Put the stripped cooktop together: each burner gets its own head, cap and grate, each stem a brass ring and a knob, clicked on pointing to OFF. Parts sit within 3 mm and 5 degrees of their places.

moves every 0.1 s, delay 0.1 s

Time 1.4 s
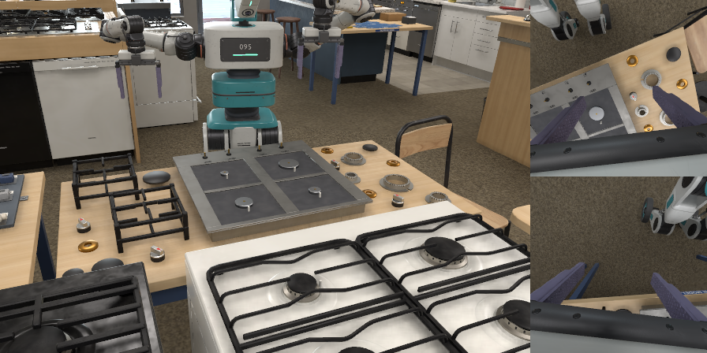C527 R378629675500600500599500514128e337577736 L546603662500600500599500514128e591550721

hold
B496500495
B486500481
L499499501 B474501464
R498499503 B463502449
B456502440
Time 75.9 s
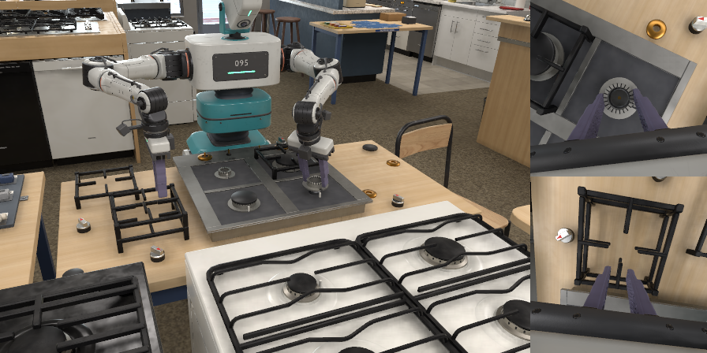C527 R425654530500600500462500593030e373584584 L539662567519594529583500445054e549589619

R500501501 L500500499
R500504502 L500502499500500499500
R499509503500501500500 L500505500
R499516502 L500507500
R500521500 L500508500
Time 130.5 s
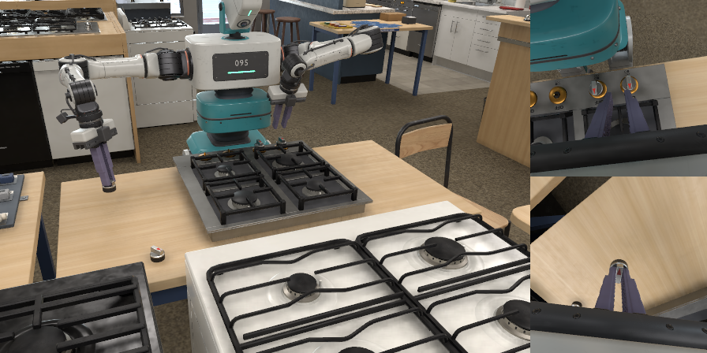C527 R385653542515599493534501594011e343589614 L510644642485591538593501536023e586567651

R542498548501467500500 L562502489491501496540
R542501548502466499500 L563502489491501495540
R542501549502466499500 L563502488491500495540e515512547
R541501549501466500500 L563502488491500495540
R541501548501466500500 L563501488490500495540
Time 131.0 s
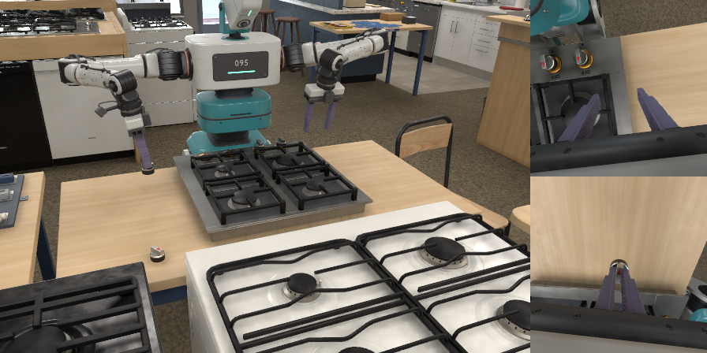C527 R410651570515599505466501594011e342589616 L547644636491598519593501536082e599573679

R541501548501466499500e513488481 L563501489490500495536
R541500548501467499500e519482475 L560501489491500495500
R541500548501467500500e525482468 L552501490493500495500
R541501548502467500500e532482463 L541501492494500496500
R540501547502467499500e541480462 L528501494496500497500
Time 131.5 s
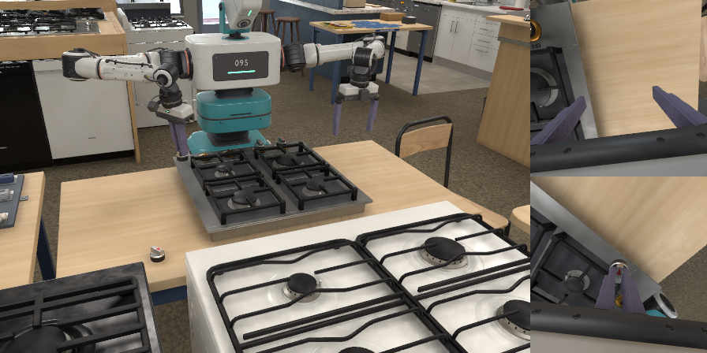C527 R432651596508599513416500555011e351582603 L578644630498600503593501536128e601582699

R541500547501467499500 L516501497498500498500
R541500547501467499500
R540500547501467499500 L502500499
R539501545501468499500
R535504541502472499500e576492483 L500500500
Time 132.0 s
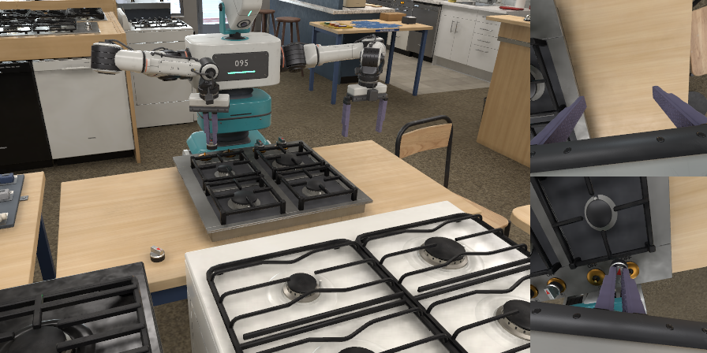C527 R453651621499599515400499495011e382572582 L584644629500600501593500536128e601584701

R529509533502478499500e563497491
R520512523501484499500
R512512513501491499500
R506509506
hold
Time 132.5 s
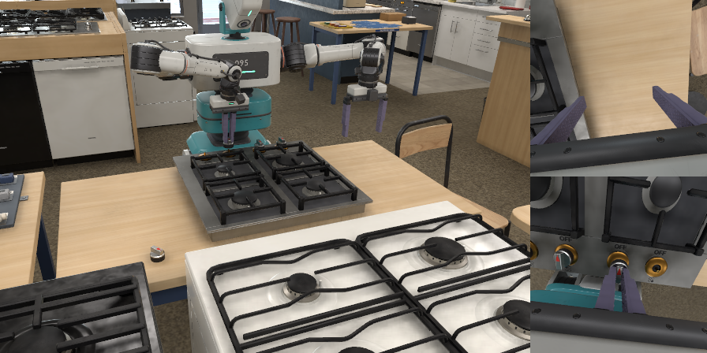C527 R464656634494599515407500464011e412571577 L584645629500600501593500536128e601584701

R500501500500500500500
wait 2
R500502501
R499505502
R499505502
R500505501
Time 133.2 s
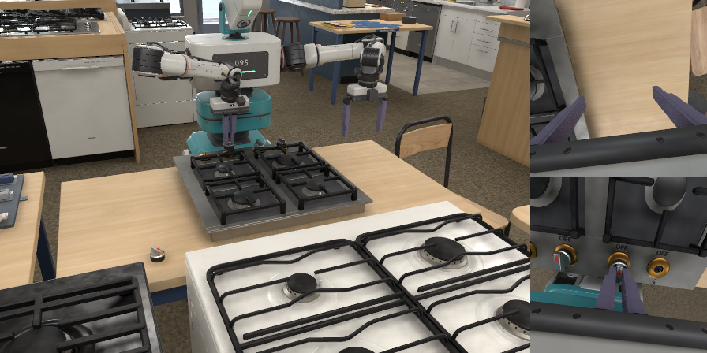C527 R464658634494599515407500464011e413572576 L584645629500600501593500536128e601584701

R500505500
R500504500
R500504500
R500504500
hold
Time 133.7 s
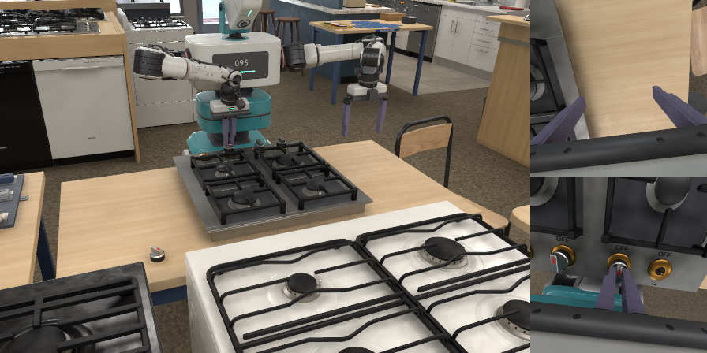C527 R464660634494599516407500464011e414573576 L584645629500600501593500536128e601584701

hold
hold
R500504500
R500509500
R500512500
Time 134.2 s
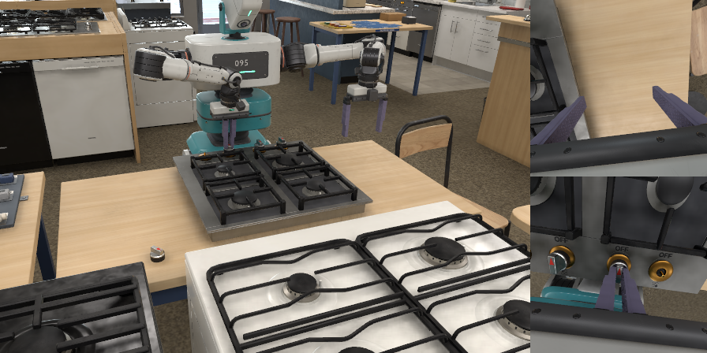C527 R464662635494599516407500464011e414574576 L584644629500600501593500536128e601584701

R500515500
R500516500501500500500
R500515500
R500511500
R500506500
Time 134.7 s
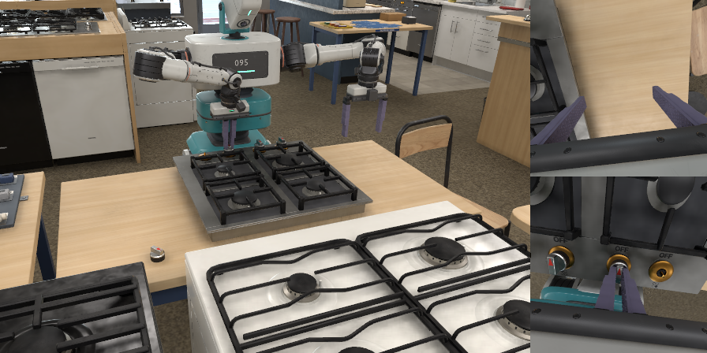C527 R464662634494598516407500464011e414575576 L584645629500600500593500536128e601584701

R500502500
R500499500
hold
R500498500
hold
hold
R500500500
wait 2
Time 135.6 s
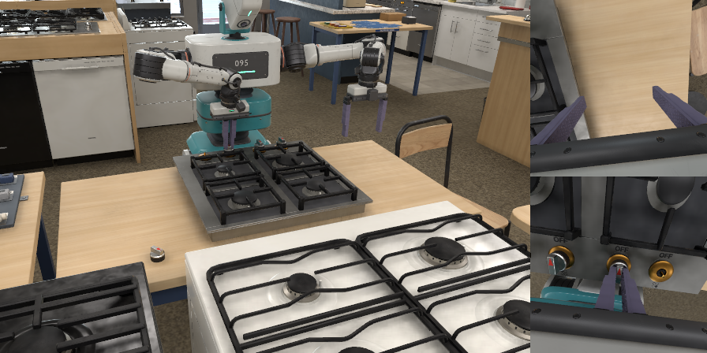C527 R464662634494598516407500464011e414575576 L584644629500600501593500536128e601584701

hold
R500500500500500500512
hold
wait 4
R500498500
R500491500
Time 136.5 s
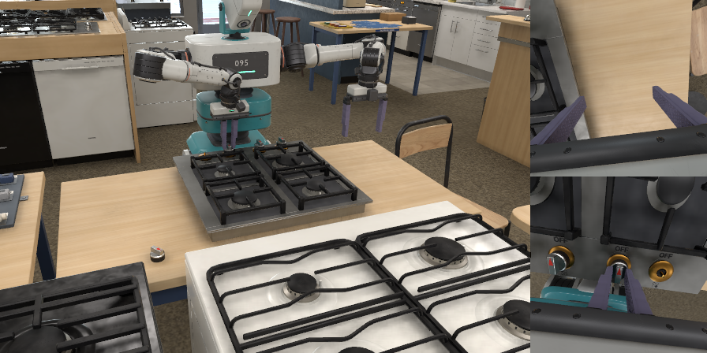C527 R464662634494598516407500464023e414575576 L584645629500600501593500536128e601584701

R500486499
R499485497
R498489491499501500500
R496495481498502499500
R493499468497504499535
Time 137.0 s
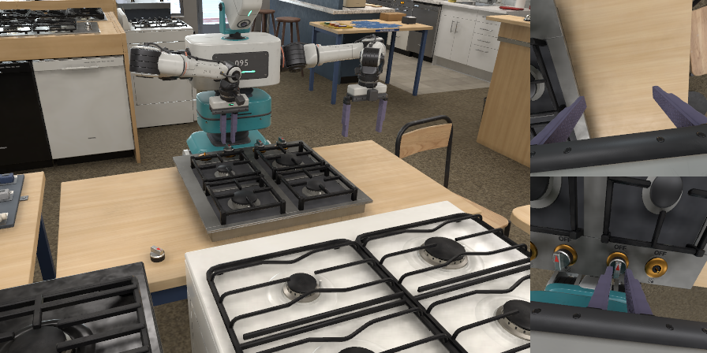C527 R464656633494599515406500465023e411572576 L584645629500600501593500536128e601584701

R489500454495505499500
R487500444494506498500e456502508
R486500440494507498500e457500511
R486500438493507499500
R485500437493507499500
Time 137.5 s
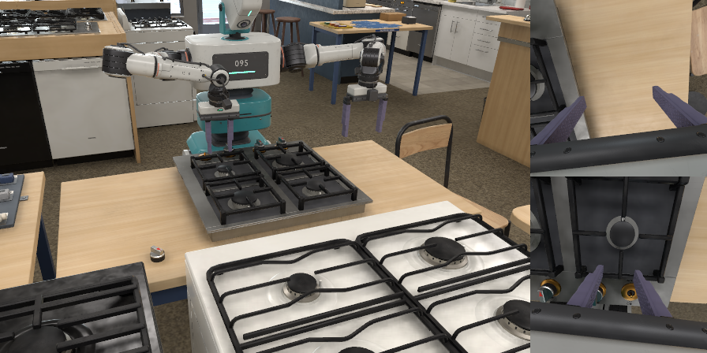C527 R458656607499600508403501474058e389573579 L584645629500600501593500536128e601584702

R485500436493508499500
R485501436492508499500
R486500437492507500500e486501506
R486500437492507500500e492500504
R486501436492507500500e494503502
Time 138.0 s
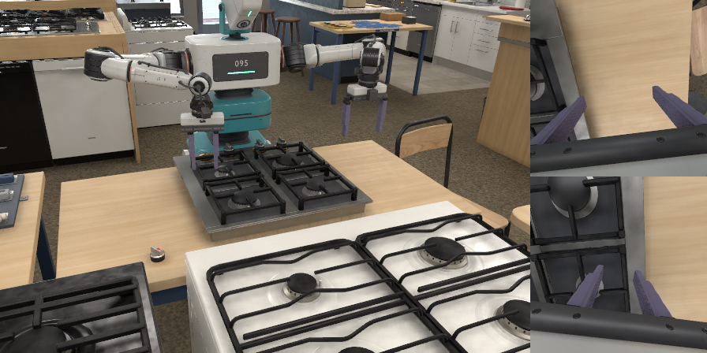C527 R449656573501600496401500488058e375576584 L584644629500600501593500536128e601584702

R485503437493507500500e500505499
R485505437493507500500e504504497
R486508436492507500500
R487510436492508500500
R486512437492508500500
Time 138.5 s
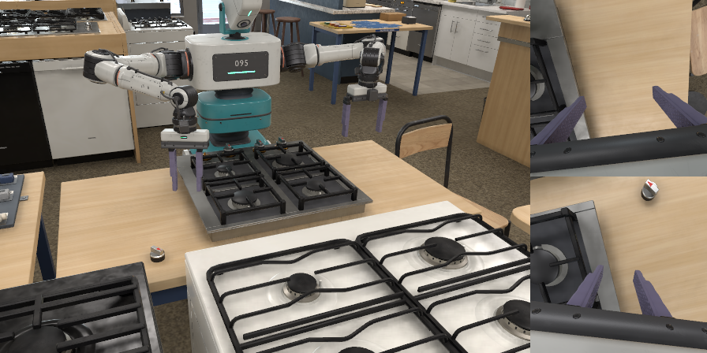C527 R441658538499599483400500502058e376579584 L584644629500600501593500536128e601584701

R486512436492507500500
R487512437492507501500e524509489
R488512440492507501500e527509489
R490510447493506501500e526512491
R492508458494504500500e523512492
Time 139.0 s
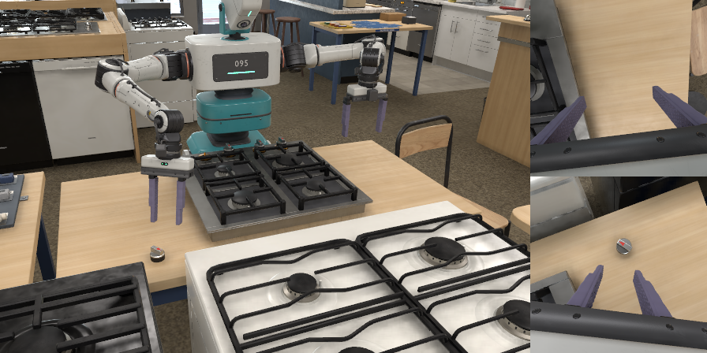C527 R432665504495596472401499516058e386584578 L584645629500600501593500536128e601584701

R496506472496503500500
R499503484497502500500
hold
R502500498
hold
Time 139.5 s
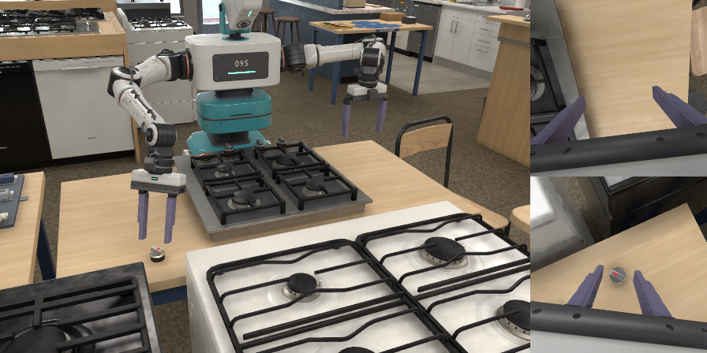C527 R429667491493594467402500522058e394589576 L584645629500600501593500536128e601584701

hold
hold
R500503502
R499508503
R498515502
R499520501
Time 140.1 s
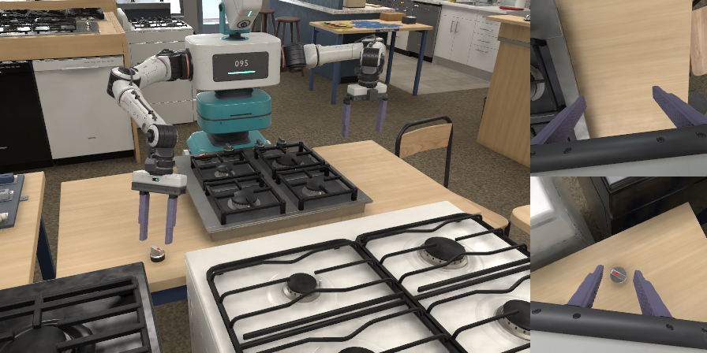C527 R429669491493594466402500521058e394589576 L584645629500600501593500536128e601584701

R501522500
R501521500
R500516500
R499510500
R500504500
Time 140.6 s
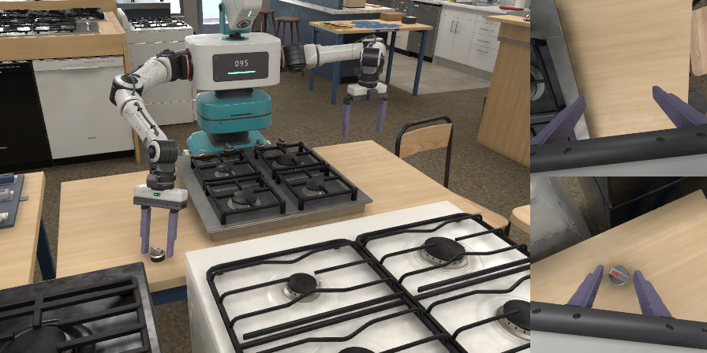C527 R428679491493594466402500522058e395595575 L584645629500600501593500536128e601584701

hold
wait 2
R500500500500500500460
R500500500500500500460
R500500500500500500460
hold
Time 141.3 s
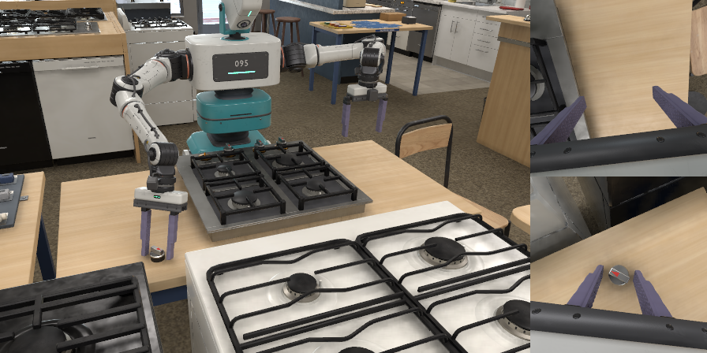C527 R429680491493594466402500522052e396595575 L584645629500600501593500536128e601584701

R500500500500500500460
R500500500500500500490
R500499500500500500490
R500495500500500500490
R500489502
R502478509500502500500e492482502 Le500500499
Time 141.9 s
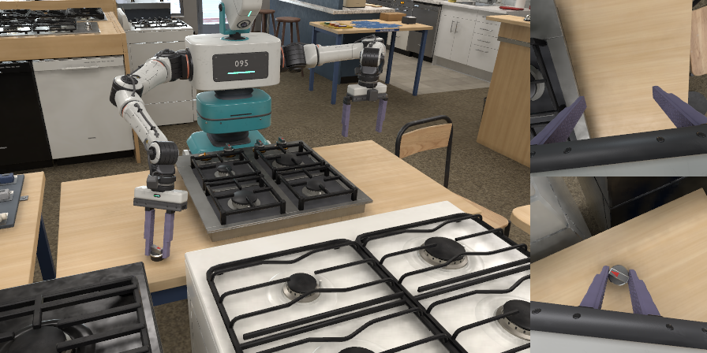C527 R429679491493594466402500521037e395595575 L584645629500600501593500536128e601584701

R503468518500505500500
R507462532500509500500
R509461544501513500500
R511464554501515501500
R512470560501517501500e489477508
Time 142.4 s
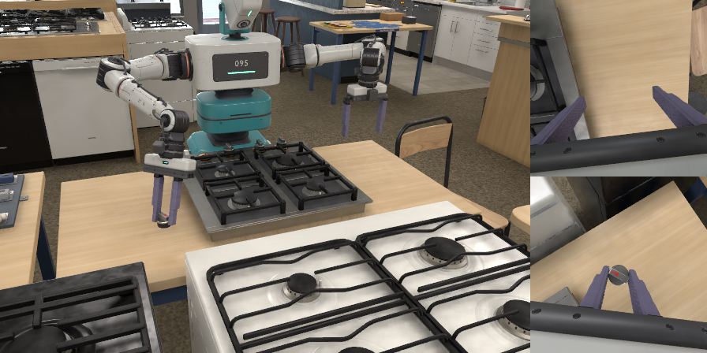C527 R432661508488594467407501536037e387583578 L584645629500600501593500536128e601584701

R513481563501518500500e494481506
R513491564502518500500e499488503
R513497563502518500500e505492500
R514499561501518500500e510493498
R513500555501516500500e512495497
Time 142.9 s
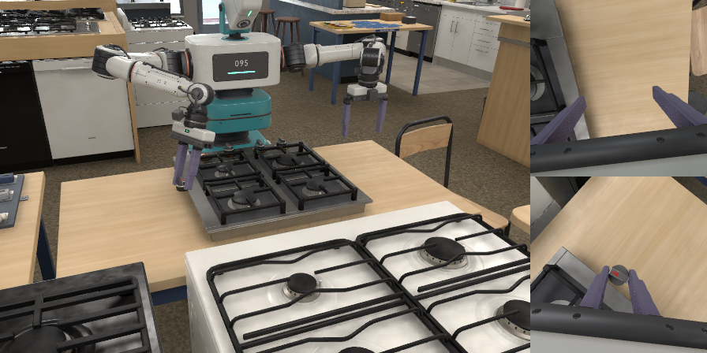C527 R439653541478594472424501564037e383574581 L584645629500600501593500536128e601584701

R510501547501513500500e513496497
R507501533501509500500
R505501519501505500500
R503501509501503500500
hold
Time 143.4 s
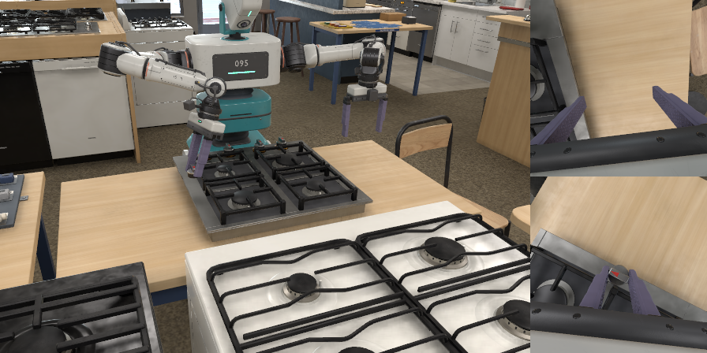C527 R444653560473594477436501577037e388572580 L584645629500600501593500536128e601584701

hold
hold
B496500500
B486500500
B471500500
B457500500
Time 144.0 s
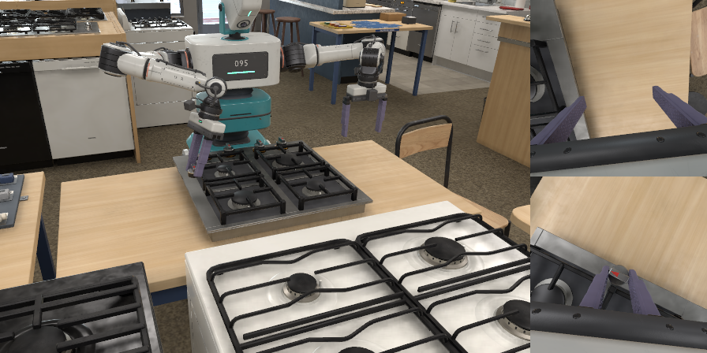C527 R443654562473594478437500578037e388572582 L583645631500600501593500536128e600584704

B447500500
B443500500
B443500500
B448500500
B457500500
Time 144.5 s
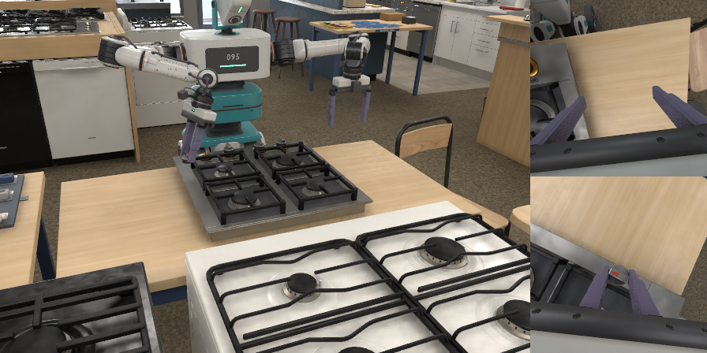C527 R433653589473594477437501578037e379572608 L574645658500600501593500536128e591584730

B470500500
B485500500
hold
hold
hold
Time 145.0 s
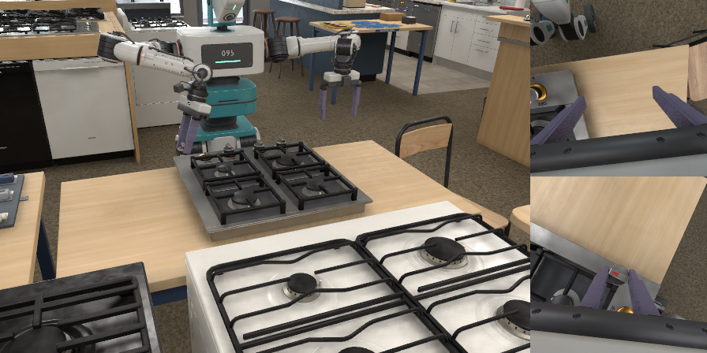C527 R428653602473594477437501577037e374572622 L569644671500600500593500536128e586584744

hold
hold
hold
R500500501
R503500505
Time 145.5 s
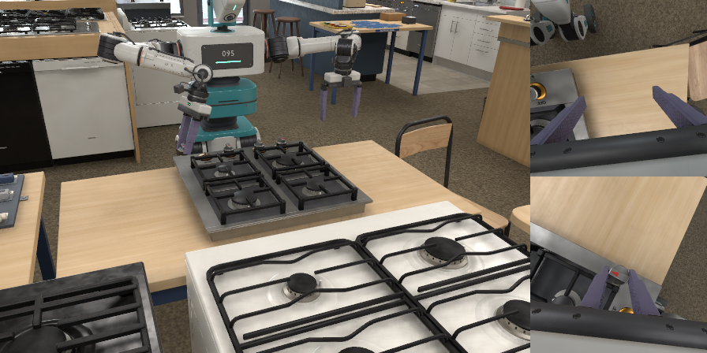C527 R429653602473594477437501578037e374572621 L569645671500600501593500536128e586584743

R506500510
R511500519
R517500527
R522502535
R523505538501500500500
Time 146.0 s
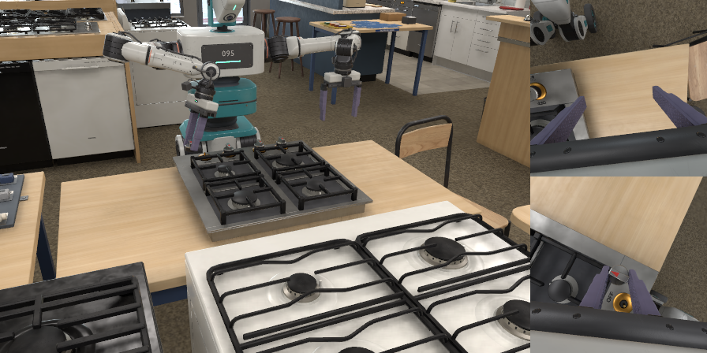C527 R435653611473594477437501578037e379571620 L569645671500600501593500536128e586584743

R519511532
R515516524e525503497
R509515514
R504509506
R501505502
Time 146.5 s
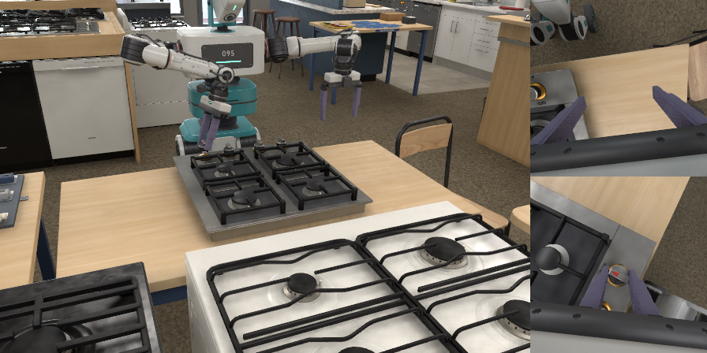C527 R443660625473594478437500578037e393572618 L569645671500600501593500536128e586584743

hold
R500500500
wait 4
R500500499
hold
hold
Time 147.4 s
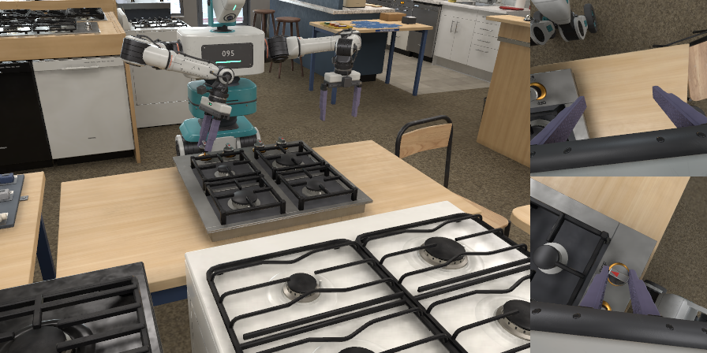C527 R443660625473594478437500578037e393573618 L569645671500600501593500536128e586584743

hold
R500502502500498500500
R500504503500496500500
R500505502
R500504500
R500504500
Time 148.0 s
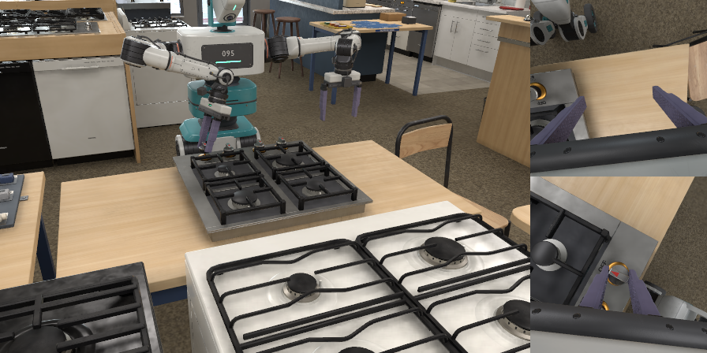C527 R443662626474594477434500575037e394574618 L569645671500600501593500536128e586584743

R500504500
R500505500
R500504500501500499500
R500503500
R500501500500500500500
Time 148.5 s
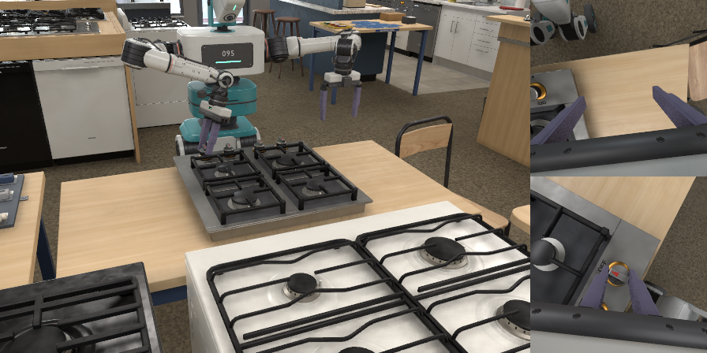C527 R443664626474594477434500575037e394575617 L569645671500600501593500536128e586584743

hold
hold
R500504500
R500508500
R500511501
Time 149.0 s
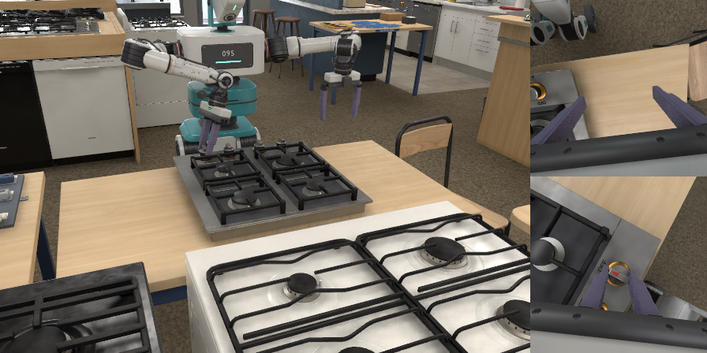C527 R443665626474594477434500575037e394576617 L569645671500600501593500536128e586584743

R500515500
R500516500
R500514501
R500510501
R500505501
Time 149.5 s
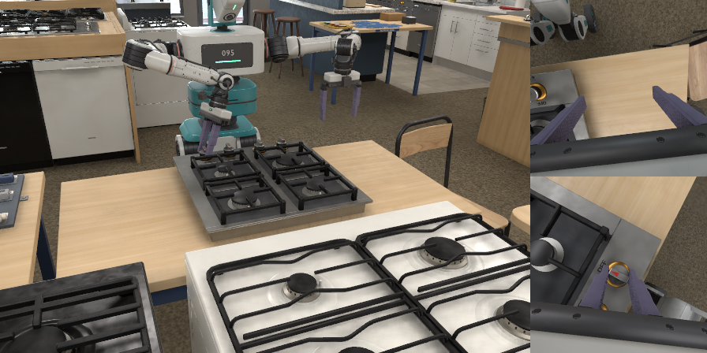C527 R443666625473593476434501575037e395577617 L569645671500600500593500536128e586584743

R500501501
R500499501
R501498501
hold
hold
hold
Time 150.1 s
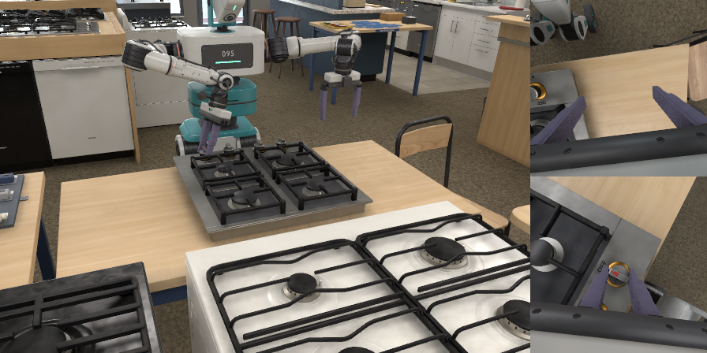C527 R443666625474594477434500575037e394577617 L569644671500600501593500536128e586584743

R500500500500500500500
hold
hold
hold
R500500500500500500512
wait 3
R500499500
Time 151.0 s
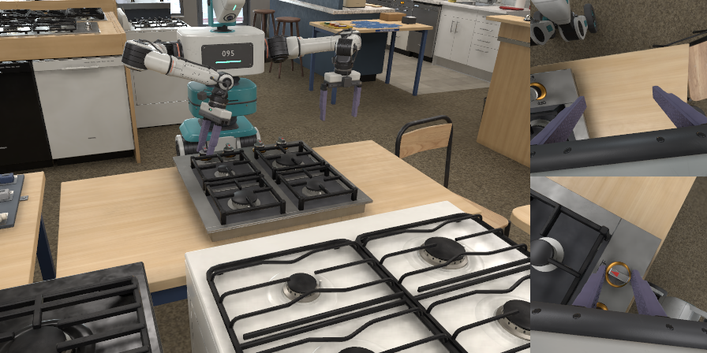C527 R443666625474594477434500575049e394577617 L569645671500600501593500536128e586584743

R500494500
R500487500501500499500
R499477500
R497466499
R489463496501500499500
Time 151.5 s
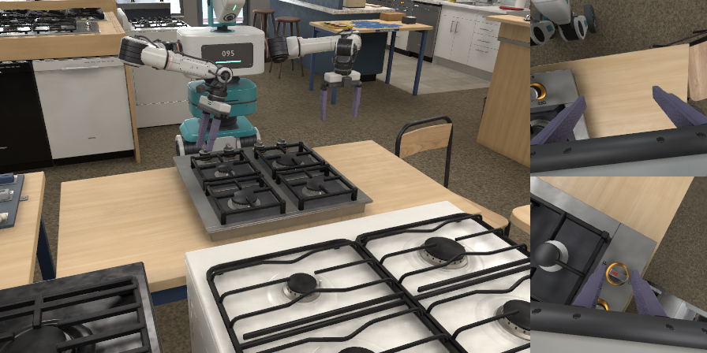C527 R443658625475594477434500575049e392574618 L569645671500600501593500536128e586584743

R479465492503500497500
R466476487505500495500
R456487483506500494540e431506520
R449495481506500494540e427514528
R446499480507500493540e430521535
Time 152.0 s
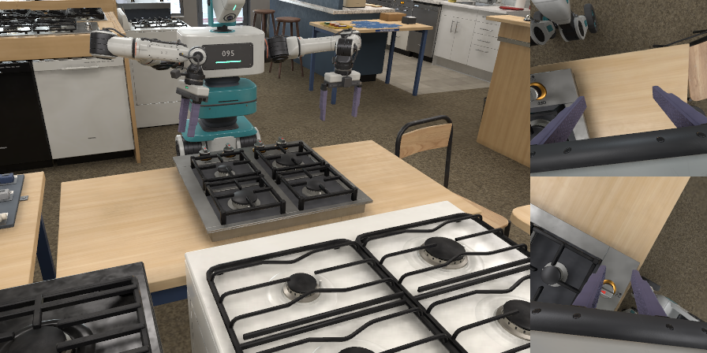C527 R426644619483597485434501575049e366570625 L569645671500600501593500536128e586584743

R445501479507500493540
R446501479507500493540
R451501482506500494539
R459500485505500495500
R471500489503500497500
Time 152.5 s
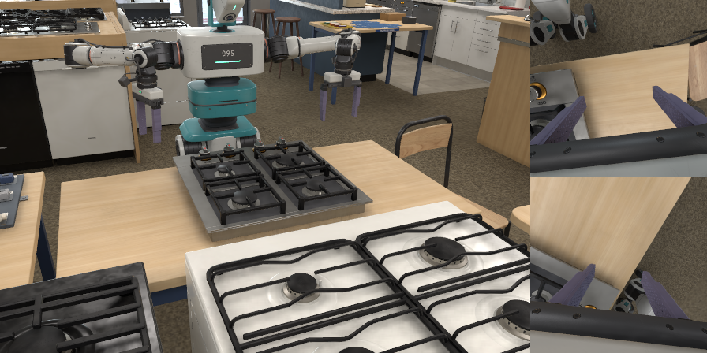C527 R398644609498600498434500575094e335583645 L569645671500600501593500536128e586584743

R482500493501500498500
R491500496
R497500498500500501500
hold
hold
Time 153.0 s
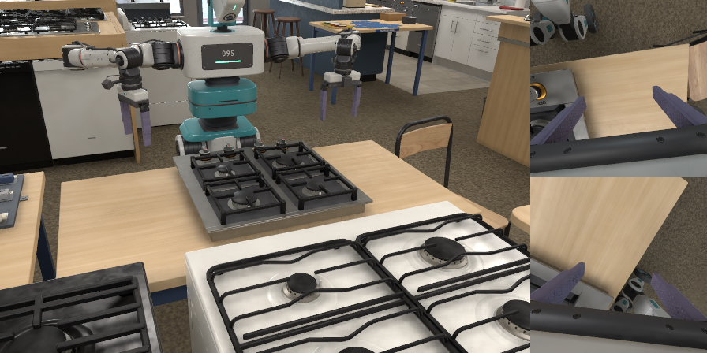C527 R391644606500600500434500575128e331586651 L569645671500600501593500536128e586584743

hold
hold
hold
hold
hold
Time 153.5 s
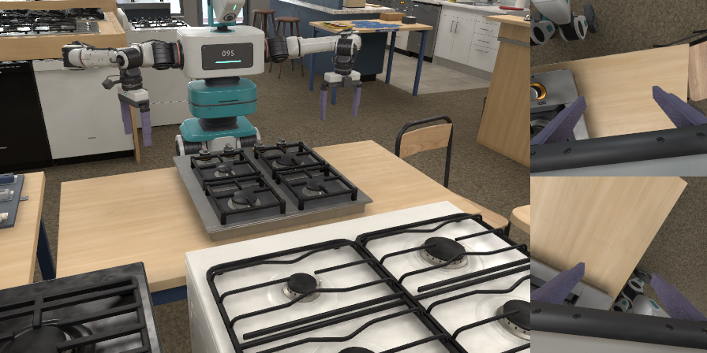C527 R391644606500600500434500575128e331586651 L569645671500600501593500536128e586584743

hold
hold
hold
hold
hold
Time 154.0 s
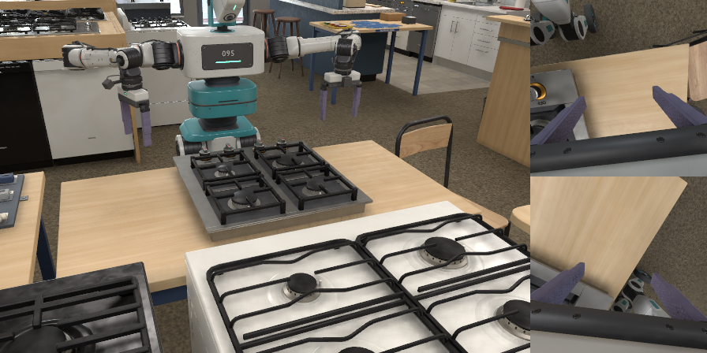C527 R391644606500600500434500575128e331586651 L569645671500600501593500536128e586584743

done
